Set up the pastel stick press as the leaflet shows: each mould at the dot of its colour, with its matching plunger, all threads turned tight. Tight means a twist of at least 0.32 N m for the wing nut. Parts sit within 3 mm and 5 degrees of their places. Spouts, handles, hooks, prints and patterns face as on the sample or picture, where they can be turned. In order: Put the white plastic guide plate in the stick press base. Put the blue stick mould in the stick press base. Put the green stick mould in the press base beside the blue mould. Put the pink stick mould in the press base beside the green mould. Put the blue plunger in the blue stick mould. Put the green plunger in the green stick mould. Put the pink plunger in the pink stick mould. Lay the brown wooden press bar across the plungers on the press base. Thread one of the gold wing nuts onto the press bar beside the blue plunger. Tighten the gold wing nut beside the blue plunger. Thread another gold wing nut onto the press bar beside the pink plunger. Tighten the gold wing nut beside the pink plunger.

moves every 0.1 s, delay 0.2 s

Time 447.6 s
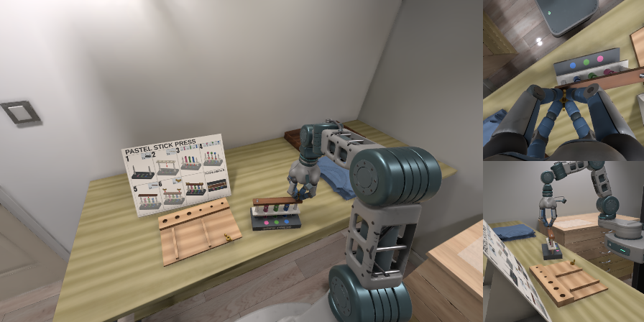C538 R553638382500600502443498582012t500485658i517500657m500516657r484500657e561553312

R500503500501500500500i491502496r509502496
R500504500i491502496r509502496
R500504500i490502496r509502496
R500504500i490502496r509502496
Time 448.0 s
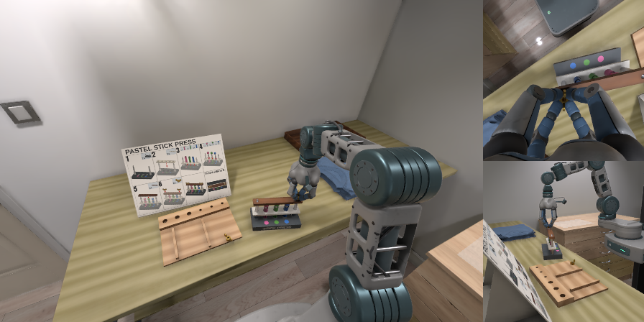C538 R553640381500600502443498582012t500485658i517500657m500516657r484500657e561553311

R500504501i490502496r509502496
R500500500i490502495r509502496
Ri490502495r509502496
Ri490502495m501488494r509502496
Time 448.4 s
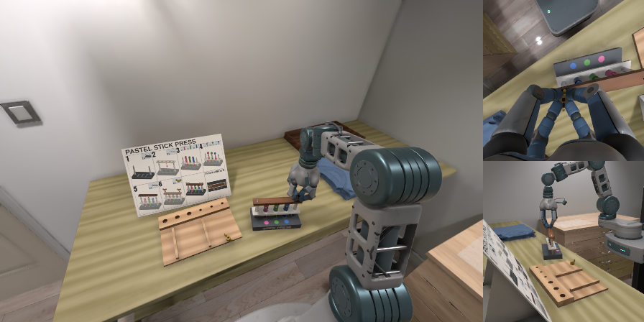C538 R554640381500600503443498582012t500485658i517500657m500516657r485500657e561553312

Ri490502495m501488494r509502496
Ri490502495m501488494r509502496
Ri490502495m501488494r509502496
R500500501500506500500i490502495m501488494r509502496
R500501501500517501500i490502495m501488494r509502496
R500501501499531501500i490502495m501488494r509502496
R499501500499543501500i490502495m501488494r509502496
